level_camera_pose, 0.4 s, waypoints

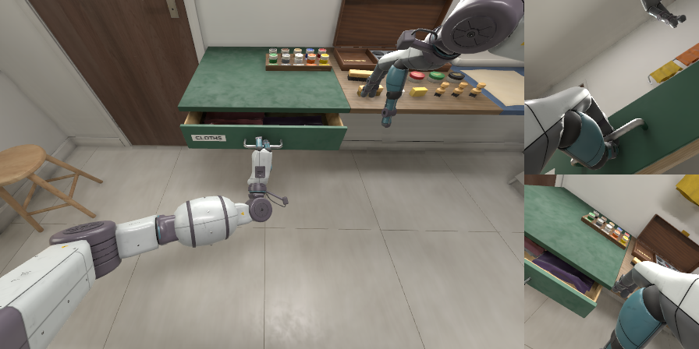R 313 299 477, 0 100 -2, 2 2 100, 119, tips 21 -13 152, 30 130 154, 6 130 154. L 7 511 548, 2 15 99, 1 99 -15, 0, tips 19 -51 152, 27 -62 154, 6 -59 152. Base. Camera 1222, 0 79 62, 100 0 0
R578575369500600498502502600119t500500500i500500500m500500500 L502628387502515599501599485000t500500500i500500500m500500500 B500500500

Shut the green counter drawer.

Rt500501500 L502628400501515599501599485000t505476490i501519491m501505497
